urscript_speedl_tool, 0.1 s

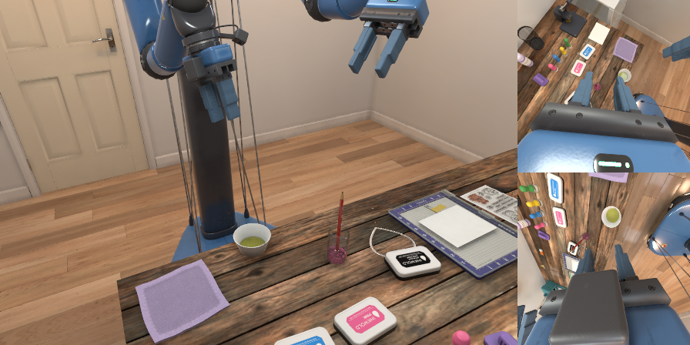R -77 239 660, 24 95 -20, -72 31 62, 40. L 182 144 608, -48 74 -47, -70 0 72, 40. Camera 558, -2 49 87, 100 4 0

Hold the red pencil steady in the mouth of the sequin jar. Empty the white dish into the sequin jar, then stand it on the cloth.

speedl(in_tool([-0.009, 0.005, 0.015, 0.00, 0.00, 0.00]), a=5) # right
rq_move(145) # right
speedl(in_tool([-0.010, 0.007, 0.010, 0.00, 0.00, 0.00]), a=5) # left
rq_move(147) # left
